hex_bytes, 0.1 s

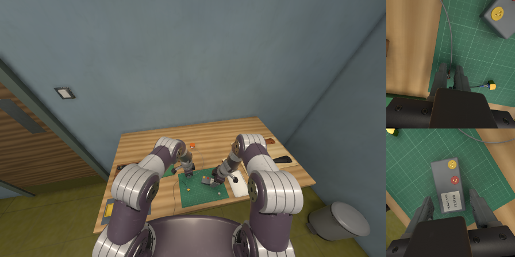R 131 831 378, -31 95 7, 24 1 97, 66. L -31 846 422, 5 100 2, 24 0 -97, 16. Base. Camera 875, 0 69 72, 100 0 0

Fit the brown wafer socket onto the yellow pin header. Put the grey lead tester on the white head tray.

8087F68408008008004C48037F9831800800800D43800800800
